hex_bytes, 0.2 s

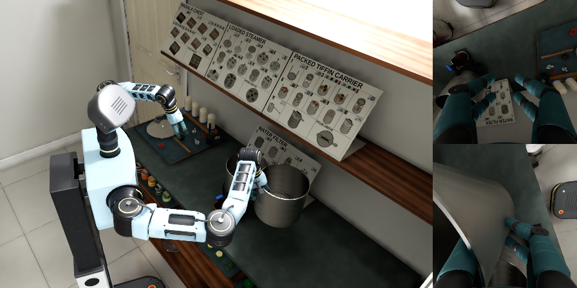R 213 1004 945, 26 96 6, -94 26 -23, 0, tips 18 -7 130, 19 6 130, -19 7 130, -19 -6 131. L -123 959 1294, 28 95 11, -35 0 94, 30, tips 18 24 131, 19 -23 131, -19 -23 131, -19 23 132. Base. Camera 1317, 3 62 78, 100 -5 0

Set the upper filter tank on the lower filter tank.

79E7685B37F4782632FFF8067FE810800800800800800800800800800800800800800800800BA7800800800800800800800800800800800800800800800
